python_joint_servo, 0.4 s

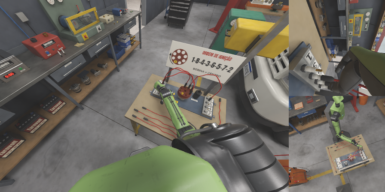R joints 9 16 81 -28 -45, 605 -338 128, 48 -63 -61, 82 57 6, 15, tips 15 25 124, 15 68 125, 7 43 74, -10 41 66. Torso joints 876. Base. Head -18 56. Camera 117 -22 799, 53 -17 -83, -31 -95 0
arm.servo_j([0.148, 0.277, 1.417, -0.487, -0.782])
arm.gripper.move(0.015)
arm.move_thumb(0.015, 0.025, 0.124)
arm.move_index(0.015, 0.068, 0.125)
arm.move_middle(0.007, 0.043, 0.074)
arm.move_ring(-0.010, 0.041, 0.066)
torso.move(0.876)
base.move(0.000, 0.000, 0.000)
head.move(-0.315, 0.977)

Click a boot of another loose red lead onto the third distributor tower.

arm.servo_j([0.044, 0.291, 1.577, -0.493, -0.433])
arm.move_thumb(0.015, 0.026, 0.124)
arm.move_index(0.015, 0.067, 0.125)
